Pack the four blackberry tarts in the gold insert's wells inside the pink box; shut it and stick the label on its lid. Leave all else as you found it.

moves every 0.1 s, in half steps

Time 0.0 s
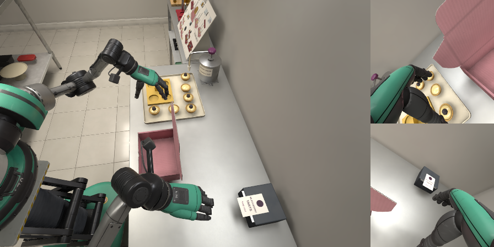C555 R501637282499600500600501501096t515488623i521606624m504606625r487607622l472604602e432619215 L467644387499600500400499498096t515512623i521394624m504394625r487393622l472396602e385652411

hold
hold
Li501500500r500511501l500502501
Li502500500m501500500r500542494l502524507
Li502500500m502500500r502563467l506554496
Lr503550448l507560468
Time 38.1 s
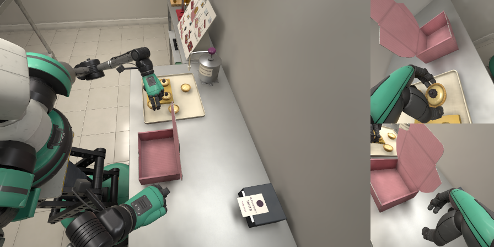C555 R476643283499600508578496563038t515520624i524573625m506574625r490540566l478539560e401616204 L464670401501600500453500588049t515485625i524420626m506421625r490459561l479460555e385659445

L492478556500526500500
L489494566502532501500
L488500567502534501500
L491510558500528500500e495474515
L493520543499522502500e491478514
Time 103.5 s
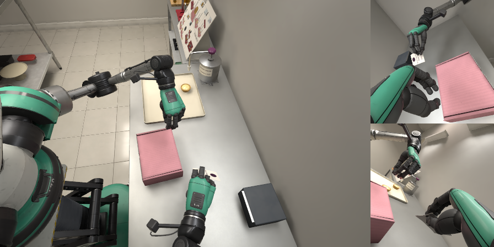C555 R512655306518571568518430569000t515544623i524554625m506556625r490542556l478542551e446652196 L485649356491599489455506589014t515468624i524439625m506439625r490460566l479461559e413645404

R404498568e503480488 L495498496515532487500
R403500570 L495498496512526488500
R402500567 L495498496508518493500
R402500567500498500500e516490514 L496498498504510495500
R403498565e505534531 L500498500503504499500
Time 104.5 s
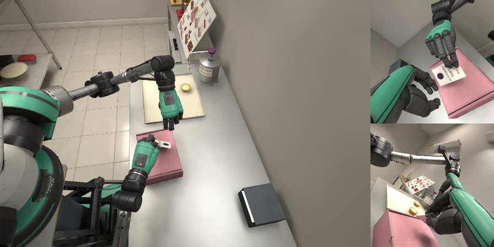C555 R468655335516571569516429569000t515544623i524554625m506556625r490542556l478542551e446662205 L484649356498600500474500597014t515468624i524439625m506438626r490460566l478461560e416644402

R496512471
R504510473
hold
hold
hold
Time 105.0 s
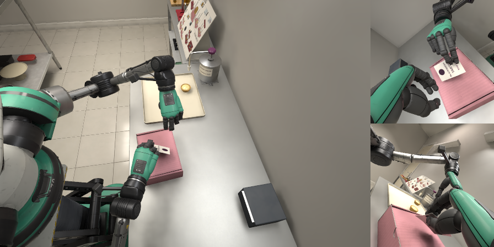C555 R468657331516570569516429569000t515544623i524554625m506556625r490542556l478542551e444661201 L484649356498600500474500597014t515468624i524439625m506438626r490460566l478461560e416644402

hold
R500500500497492496500
R499502502497482492500
R501502503497476488500
R503502504497474488500e541414493
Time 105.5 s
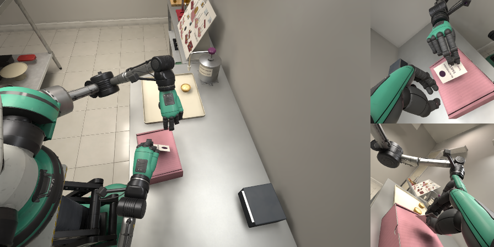C555 R468657332512571569503430571000t515544623i524554625m506556625r490542556l478542551e449652199 L484649356498600500474500597014t515468624i524439625m506438626r490460566l478461560e416644402

R505502503495474487500t502508497i499494498r500501499e530438501
R505502503495472487500
R501502503496474489500
R498498504497480492500
R497498501498490495500
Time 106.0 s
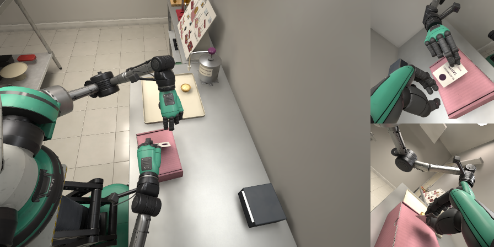C555 R469658333505573569483433572000t516544623i524554625m506556625r490543556l478542551e453648202 L485649356498600500474500597014t515468624i524439625m506438626r490460566l478461560e416644402

hold
R498500499
hold
hold
R500508500
R500516500 L498502499
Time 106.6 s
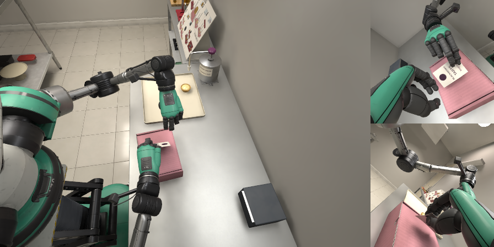C555 R469658333505573569482433572000t516544623i524554625m506556625r490543556l478542551e453648202 L484649356498600500474500597014t515468624i524439625m506438626r490460566l478461560e416644402

R500520500 L492520489
R500518500t501506498i498495498m500497499 L483542479499500497500
Rt500502499i499498499m500499499 L476560471
Rt500499500i500501500m500501500 L477560469499500497500
Rt500499500i501502500 L487550467
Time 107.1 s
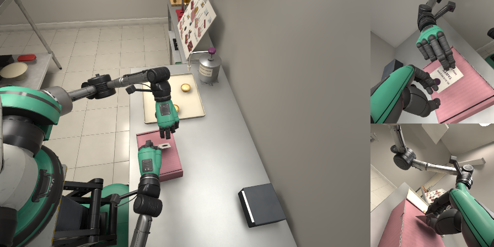C555 R469662333505573569482433572000t515543624i524555625m506557625r490543556l478542551e451651202 L481659351500600500474500597014t515468624i524439625m506438626r490460566l478461560e410649404

Rt500498500i501502500m500502500 L497536468
R500498500t500497500i500503500m500503500 L502526477
Rt500491500i500506500m500506500r500499501l500499501 L502522492
Rt500488500i500506500m500506500r500499502l500500503 L500520500
Rt500488500m500503500r500498506l501498505 L499518502
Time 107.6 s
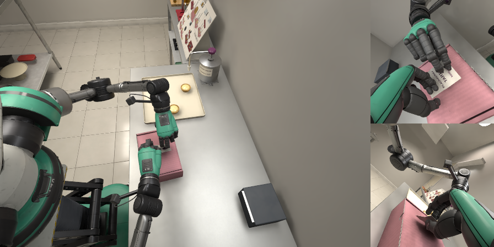C555 R469662333505573569482433572009t515537624i524560625m506562625r490542556l478541551e452650202 L481665347500600500474500597014t515468624i524439625m506438626r490460566l478461560e409652403

Rt500490501m500500501r500499504l501499503 L500512500
Rr500499507l501498505 L500506500
Rr500499505
Rt500499500r500499503
Rt500501500r500500501l500500501
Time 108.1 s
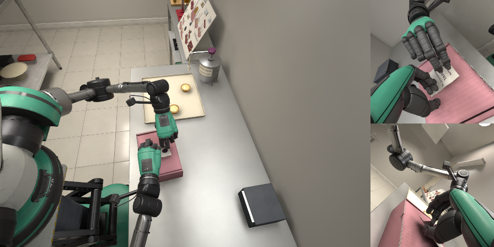C555 R468661333505573569482433572023t515525624i524563625m506563626r490540565l479539558e452650202 L480667347500600499474501597014t515468624i524439625m506439625r490460566l478461560e409653403

Rt500502500r500500501l500500501
Rt499503500
R502500501t499503500
Rt499503500
Rt500503500
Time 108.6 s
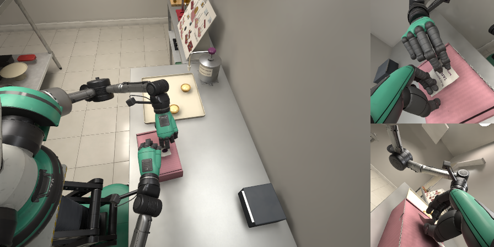C555 R469661333505573569482433572019t515529624i524563625m506563626r490540566l478539560e452650203 L480667347500600499474501597014t515468624i524439625m506439625r490460566l478461560e409653403

hold
hold
Lt499500500
R503500493t499500500
R508500473
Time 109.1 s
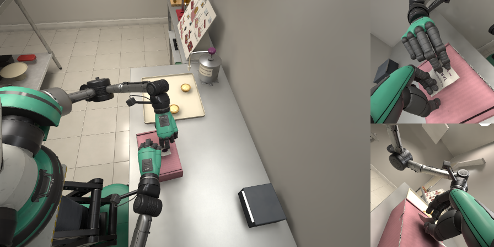C555 R469662333505573569482433572017t515531624i524563625m506563626r490540566l478539560e451650202 L480667347500600499474501597014t515468624i524439625m506439625r490460566l478461560e409653403

R515498454
R522492444498500504500t501500500e477494460 Lm500499501
R533486443495504506500e485480462
R552474445489510515500t501500500e498462471
R568466448481514522500t501500500
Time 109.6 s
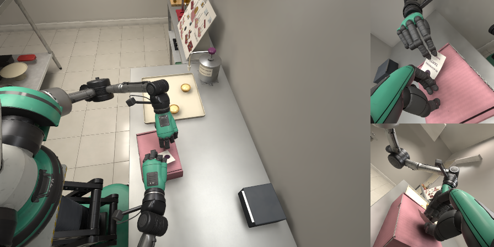C555 R474660321504574567485434574017t514531624i524563625m506563626r490540566l478539560e447648194 L480667347500600499474501597014t515468624i524439625m506439625r490460566l478461560e409653403

R581458450478516527500
R577460452478516527500
R562466461484514521500
R543476474487510514500 Lt500499500
R521490488
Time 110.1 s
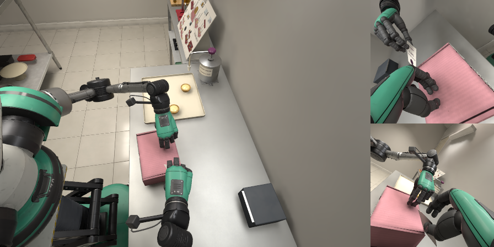C555 R490651309495584555507446584017t515531624i524563625m506563626r490540566l478539560e450637193 L480667347500600500474500597014t515468624i524439625m506439625r490460566l478461560e409653403

R508498497
Rt500499500
hold
hold
hold
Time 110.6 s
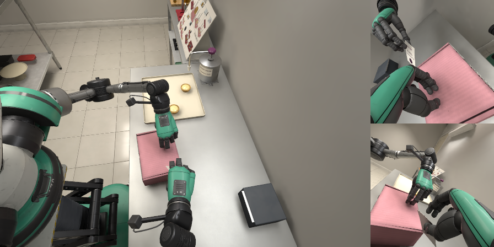C555 R492651308494585553509448585018t515530625i524563625m506563626r490540566l478539560e451637193 L480667347500600500474500597014t515468624i524439625m506439625r490460566l478461560e409653403

hold
hold
Rt500501500
hold
Lt501500500
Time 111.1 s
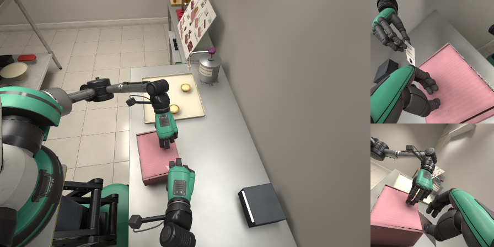C555 R492651308494585553509448585018t515530625i524563625m506563626r490540566l478539560e451637193 L480667347500600500474500597014t515468624i524439625m506439625r490460566l478461560e409653403

Lt501500501
hold
Ri499498501m500497500
Ri499496501m500494500 Lm500499500
Ri500495500
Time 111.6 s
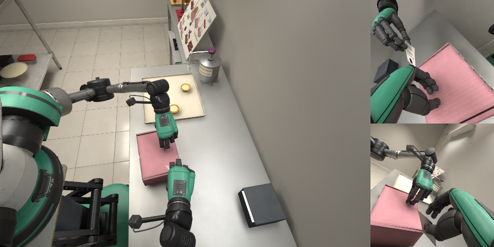C555 R492651308494585553509448585014t515531625i523560626m506559626r490540566l478539560e451637193 L480667347500600500474500597014t515467625i524439625m506438626r490460566l478461560e409652403

Ri500493500m500494500 L500506500500502500500t500501500
Ri500493500m500494500 Lm500501499
Ri500493500m500494500 L500506500500500500500t500501499
Rt500504499i500498499m500499499 Lm500501500
Rt501508498i499498498m500499498r500500498l501501498
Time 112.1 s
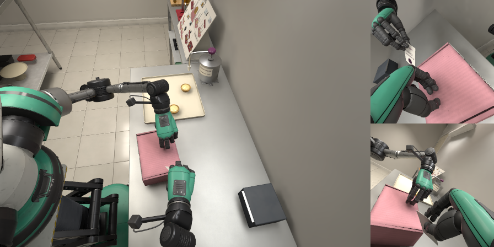C555 R492651308494585553509448585004t515532624i524551626m506552625r490540566l478539559e451637193 L481667347500600500474500597014t515468624i524439625m506439625r490460566l478461560e409653403

Rt501509498i499498498r500500497
Rt500503499i500501498m500500499r500500497l501500497
R497500501t500502500i500499500m500499500r500500497l500500498 L499500502
R486500511505502494500i500498500r500500497l500500498 L501482507
R471502524512506484500i500498500l500501498 L507458514
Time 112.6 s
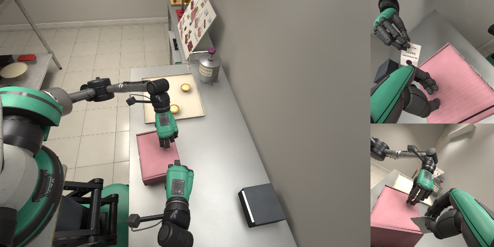C555 R491651309497584555508446583000t516538623i523551625m507551624r490540561l479540556e450637192 L481665347500600500474500597014t515468624i524439625m506439625r490460566l478461560e409652403

R454504536520510476500t500502500m500498500r500501498e482506481 L514430531499500502500
R446504541522512473500t500504499l500501498 L518420542
R448504540521510474500t500505498i499498499m499497499r500501498 L516432541499500502500
R455504534520508476500r500501498l500501498 L513456528
R461506532518508480500t500506499i499496499m499497499r500501498l500501498e496516500 L509472519
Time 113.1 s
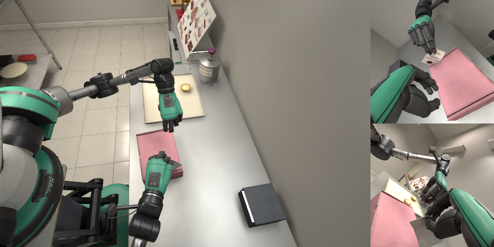C555 R481651318518573566503433574000t515538623i523551625m506550625r490541559l478541553e447638189 L484651355499600499474501597014t515468624i524439625m506439625r490460566l478461560e415646402

R461506531518506480500t501506499m500497499r500501498
R461508531516506479500e480582519 L501494503
R464510530517508477500t501507497i499495498m500496498r500501498l500500499e463608527
R464514534521510474500
R467514533521512474500t501508497m500495498
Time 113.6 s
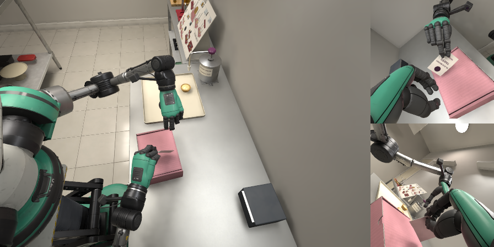C555 R472653327534557575493422563000t515538623i523549625m506550625r490543556l478542551e441658195 L485649356499600499474501597014t515468624i524439625m506439625r490460566l478461560e416644402

R475514526516510479500t501510497
R483508517511508485500
hold
R496500503i499495498
hold
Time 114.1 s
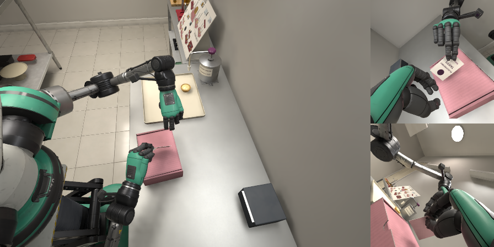C555 R469654331544546577488418556000t516539623i524550625m507549625r490543556l478542551e432672201 L485649356499600499474500597014t515468624i524439625m506439625r490460566l478461560e416644402

hold
R499504513
R498508523
R497512530
R497518525 L498502499
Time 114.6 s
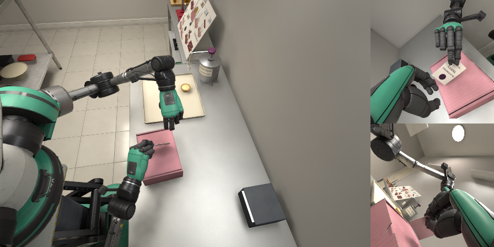C555 R469656335544546577488418556000t516539623i524549625m507549625r490543556l478542551e432674205 L485649356499600499474500597014t515468624i524439625m506439625r490460566l478461560e416644402

R497520507500502500500 L490520489
R499524488500504500500 L481538475
R501526478500504500500 L474556466501500498500
R501526478500504500500 L474558461
R502528481500504500500 L484552464
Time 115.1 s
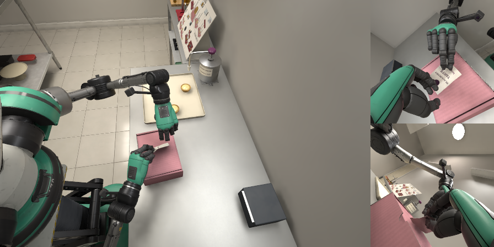C555 R469662332546547576490418557000t516539623i524549625m507549625r490543556l478542551e428676204 L480660349500600500474500597014t515468624i524439625m506439625r490460566l478461560e411649403

R502528486500504500500 L497538468
R502518492 L503526479
L502522490
L499520497e491500505
R499500502 L500518500
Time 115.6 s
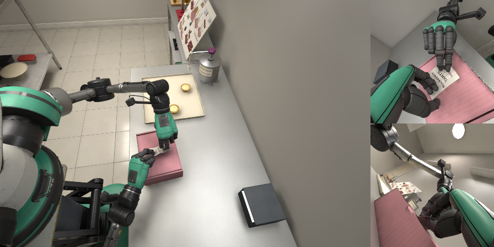C555 R469665331547546575490418557000t516539623i524550625m507549625r490543556l478542551e424677202 L480667346500600500474500597014t515468624i524439625m506439625r490460566l478461560e409652403

Rt502510497m499495497 L500510500
L500506500
Lm500499500
hold
R500500500 Lm500498501
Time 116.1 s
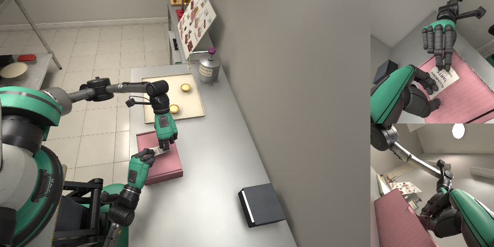C555 R469665331547546575490418557000t516539624i524550625m506549625r490543556l478542551e424677202 L480667346500600499474501597014t515468624i523439625m506440625r490460566l478461560e409652403

R500498500t501505498i499497499m500498498
R500496500t499500500i500499500m500500501 Lt500500501
R500492500t500499500i500501500m500501500 Lm500498501
R500492500t500498500i500502500m500502500
Rt500498500i500503500m500503500
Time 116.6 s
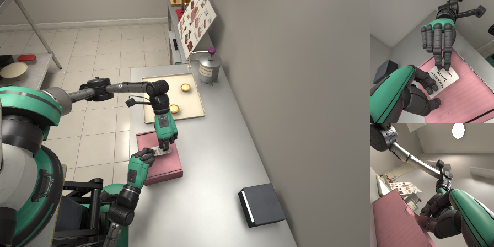C555 R469664331547546575490418557000t515536624i524551625m507551625r490543556l478542551e425677202 L480667346500600500474500597013t515467625i524439625m506439625r490460566l478461560e409652403

R500496500t500498500i500504500m500503500
R503496488t500493500i500510500m500510500r500500503l501499503 L500506500500500500500
R509496471t500492500r500499504l500499503 Li501499501
R515498454 Lt499501500
R517496449t500490499i500508500m500508500r500497504l501498503
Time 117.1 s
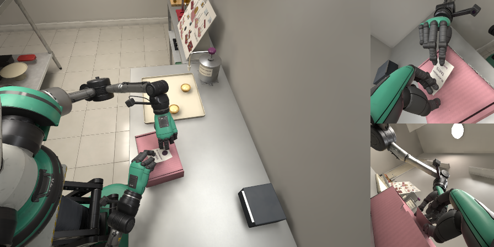C555 R471664325547546575490418557019t516527624i524562625m507561625r490542560l478541554e425674197 L480667345501600499474501597016t515468625i525436627m506438626r490460566l478461560e409652403

R533490449496504498500t499489499i500508500m500508500r500498504l501498503 L501506503i499502499
R557482454490510498500t499489499l501499503 Lm500501500
R579474458486514496500r500500502 Lt501500500i499502499
R594468460484518497500r500500502l500500502
R589470464485516495500t500500501i499500500r500500502 Li499500500
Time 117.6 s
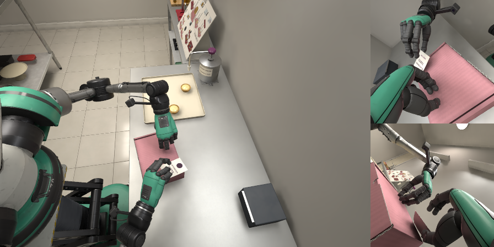C555 R488658313555552565495424565039t515515623i524569625m507569625r490540564l479539558e430663189 L480667346501600500474500597014t515467624i524439625m506438626r490460566l478461560e409652403

R569476470486514496500t500502501l500500502 Li500499500m500501499
R544486481t500503501r500500501
R519492491496504500500t500504500 Lt500501500
Rt500504500
hold
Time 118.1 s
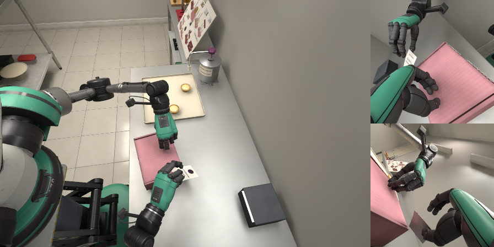C555 R495656309559555560497428569034t515520624i523569625m507569625r490540566l479539560e435657188 L480667346500600500474500597013t515467624i524438625m506439625r490460566l478461560e409652403

Rt500503500
hold
Lt500502500
hold
Lt500502501m500499501
R496490505504502500500 L501490503
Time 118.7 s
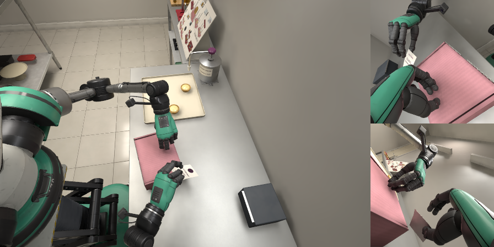C555 R495656309559554560497428569032t515522624i523569625m507569625r490540566l479539560e435657188 L480667346500600500474500597014t515467624i524438625m506439625r490460566l478461560e409652403

R491474509510506502500 L502468505t500496499i500502499m500502499r500500499l501500499
R477470520514510504500 L506440516500496500500t500499500i500501500m500500499r499500500l501500500
R459480532513510506500 L510424531499490502500m500499500
R445498543513510506500 L512426536499488502500i500499501m500499501
R438506548514510504500t499499501 L511440534499488502500t500501500
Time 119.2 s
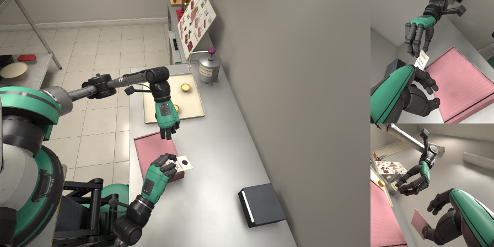C555 R488651315561551561504422562032t515522624i523569625m507569625r490540566l479539560e428672198 L482654351499600499469500595013t515467624i524439625m506438625r490460566l479461560e412647403

R434512551512510503500 L507462523r501500500
R432512552512510503500 L503482512
R438510548512510503500
R447508542510508502500
R464506530505504503500
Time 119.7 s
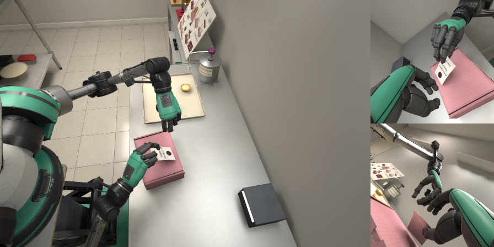C555 R473654327565547560511416553033t514521625i523569625m507569625r490540566l479539560e407690218 L483649354499600499466500594014t515468624i524438626m506439625r491460566l479461560e414645404

R482504514t501500499 L501500498
hold
R500500500t501500499
hold
hold
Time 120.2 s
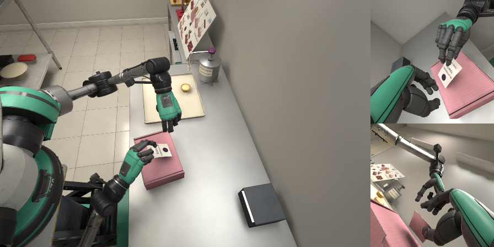C555 R471654329565546560512416552033t515521624i523569625m507569625r490540566l479539560e404691221 L483649354499600499467500594014t515468624i524438626m506439625r491460566l479461560e414645404

hold
R499508497504500502500
R499518497506500501500 L500502496
R496522498505500503500 L499516479
R496520500 L499532460
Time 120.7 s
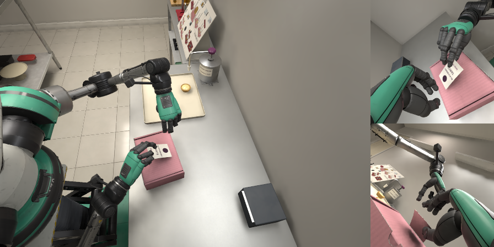C555 R471657329564545562513414550033t515521624i523569625m507569625r490540566l479539560e401691220 L483650352499600499466500594014t515468624i524438626m506439625r491460566l479461560e414645403

R495518497502500501500 L499544445
R495520497 L499548440501500498500
R495520497t499501500 L500550443
R495518497t499501501 L502546453
L502540468
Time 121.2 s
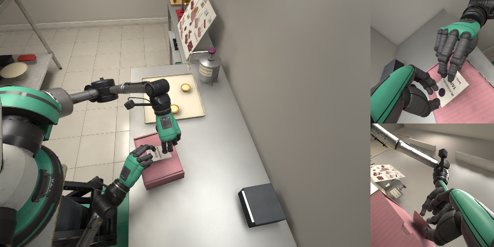C555 R469661329564545562513414549032t515521624i523569625m507569625r490540566l479539560e397691219 L483661339499600500466500594014t515468624i524438626m506439625r491460566l479461560e415651400

R498504499 L502532481
L502526492499500497500
L501522498
R500500500t501499500
hold
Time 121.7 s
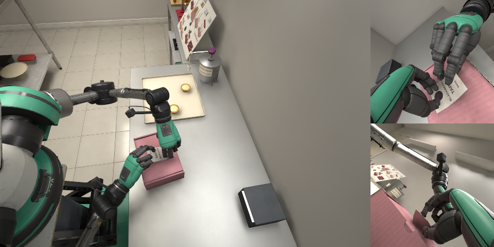C555 R469662329564545562513414549032t514522625i523569625m507569625r490540566l479539560e397691219 L483667336501600499466501594014t515468624i524439626m506439625r491460566l479461560e414654399

L500500500
L494490499
L483486494
Rt500499499 L471488491
L472500489
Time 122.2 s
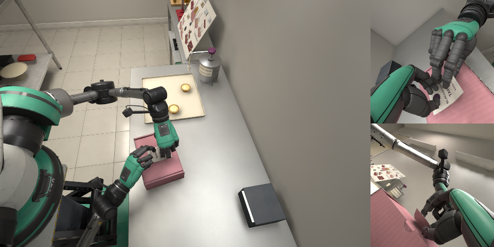C555 R469662329564545562513414549033t515521625i523569625m507569625r490540566l479539560e397691219 L481665336501600500466501594014t515468624i524438626m506439625r491460566l479461560e413653400

L483510494
L495516497
L500518500
R500498500t499501500 L500514500
hold
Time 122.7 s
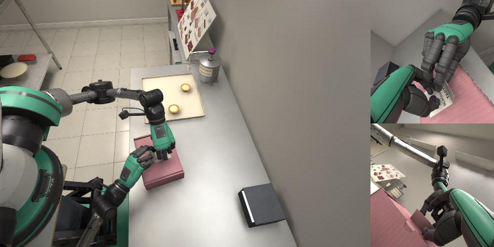C555 R469662329564545562513414549034t515520624i523569625m507569625r490540566l479539560e397691219 L478667335501600499466501594014t515468624i524439625m506439625r491460566l479461560e411654401

Rt500502500
Rt500503500
Rt500504500
R499500497
R493500492
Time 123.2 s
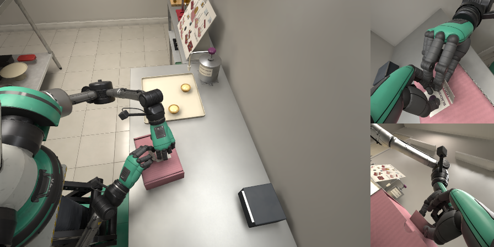C555 R469662329564545562513414549030t515524624i523569625m507569625r490540566l479539560e396691218 L478667335501600500466501594013t515467624i524439626m506439625r491460566l479461560e411654401

R490500489 Lt501501501
R488500488
R488500488
R486500487
R486500487
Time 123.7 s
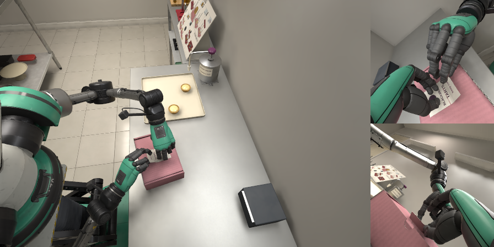C555 R466662326564545562513414549029t515524624i523569625m507569625r490540566l479539560e393690215 L478667335501600500466500594013t515467624i524439626m506439625r491460566l479461560e411654401

R486498487
R491500491 Lt501502501
R495500496
hold
hold
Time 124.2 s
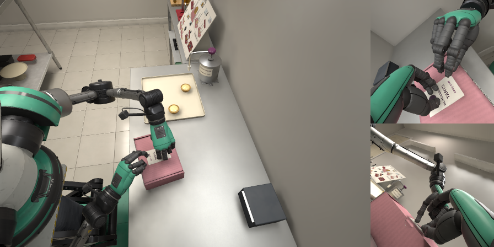C555 R463662323564545562513414549029t515524624i523569625m507569625r490540566l479539560e390689213 L478667335501600500466500594013t515467625i524439626m506439625r491460566l479461560e411654401

Lt501503500
R503498499t500496500i500504500m500504500 L500510500
R511486490t500491500i500510500m500510500 L500498500
R525474479500502500500t500491500 L503486504
R544466468500504500500 L514484518
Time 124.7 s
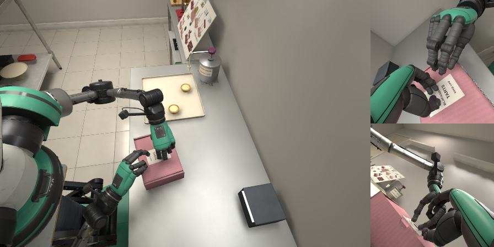C555 R466660322564545562513414549045t515517624i523577625m507577625r490540566l479539560e393689212 L478666335500600500466500594015t516469624i524439626m506439625r491460566l479461560e411654401

R559468464500506500500t500497500 L524492529t499499500
R570468460500508500500 L519510525
R576472460500510500500 L508520511
R577472459500510500500 L502518501t500499500
R574472460500508500500 L500508500
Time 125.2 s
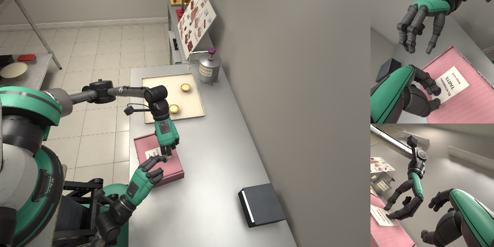C555 R482652312568545557516414548049t515515624i523579625m507579625r490540566l479539560e406686207 L482667339501600500466501594014t515468624i524439626m506439625r491460566l479461560e411653401

R563476465500508500500 L501498498
R549482476 L495490497
R526492488500504500500 L463488485
R509496495 L433492473500500500500
L442508477
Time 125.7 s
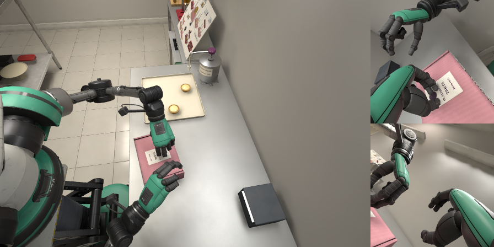C555 R493649306570545555518414548049t515515624i523579625m507579625r490540566l479539560e413683204 L476665336501600500466500594014t515468624i524439626m506439625r491460566l479461560e408653402

L474518490
L498518499
L503506499
L500496500
L496488498
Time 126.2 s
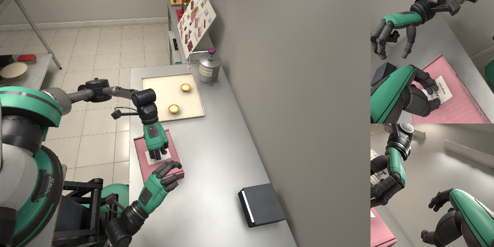C555 R493649306571545555518414548049t515515624i523579625m507579625r490540566l479539560e413683204 L472667335500600500466500594014t515468624i524439626m506439625r491460566l479461560e406654403

L480486491
L466494484
L469508486
L486518493
L498516499
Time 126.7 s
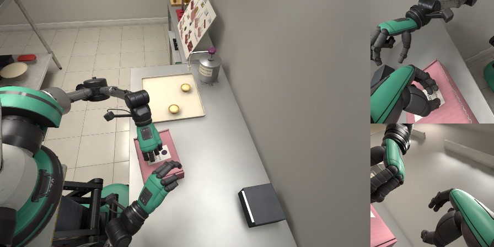C555 R492648306571545555518414548049t515515624i523579625m507579625r490540566l479539560e413683204 L467667333501600500466500594014t515468624i524439626m506439625r491460566l479461560e404654404

L502506501
L500496500
L501486498
L507484490
L513492482
